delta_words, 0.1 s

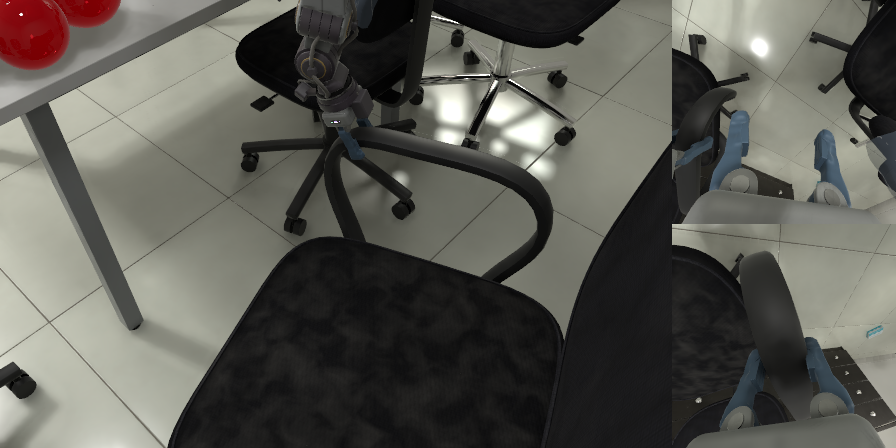R 27 694 831, 37 93 -1, 37 -13 92, 39. L -27 619 1015, 0 100 0, 38 0 93, 72. Base. Camera 1345, -2 74 68, 100 2 0

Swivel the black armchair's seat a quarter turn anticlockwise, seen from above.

R left 70 down 1 near 10 tipnear 1 ccw 11 tipleft 1 close 39 L right 0 B500500500
